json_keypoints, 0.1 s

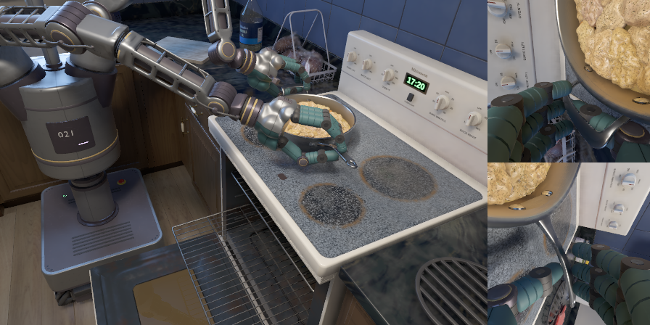R 852 701 710, 58 76 -31, 4 35 94, 13, tips 0 -24 232, 37 18 234, 0 18 234, -37 19 234. L 421 854 698, 7 89 -45, -3 -45 -89, 2, tips 0 13 231, 37 -7 232, 0 -17 234, -37 -4 231. Camera 1508 109 1270, -73 34 -59, 42 91 2
{"right": {"points": [783.2, 609.9, 747.1, 851.7, 694.8, 694.4, 853.2, 706.5, 725.7], "thumb": [0.0, -24.2, 232.0], "index": [36.8, 17.7, 234.3], "middle": [0.0, 17.6, 234.4], "ring": [-36.8, 18.7, 234.3]}, "left": {"points": [412.5, 747.1, 752.5, 421.1, 848.8, 688.3, 421.8, 858.8, 708.2], "thumb": [0.0, 13.2, 230.6], "index": [36.8, -7.0, 232.3], "middle": [0.0, -17.4, 234.4], "ring": [-36.8, -4.2, 231.2]}}

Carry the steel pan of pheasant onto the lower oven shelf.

{"right": {"points": [783.1, 610.1, 747.9, 851.7, 695.3, 696.1, 853.1, 706.3, 725.7], "thumb": [0.0, -26.0, 231.7], "index": [36.9, 13.7, 234.3], "middle": [0.0, 13.3, 234.4], "ring": [-36.9, 14.7, 234.3]}, "left": {"points": [413.2, 747.8, 754.1, 420.9, 849.1, 689.5, 421.6, 858.4, 707.3], "thumb": [0.0, 2.8, 226.3], "index": [36.9, -5.0, 231.8], "middle": [0.0, -2.4, 228.5], "ring": [-36.9, -4.6, 231.4]}}
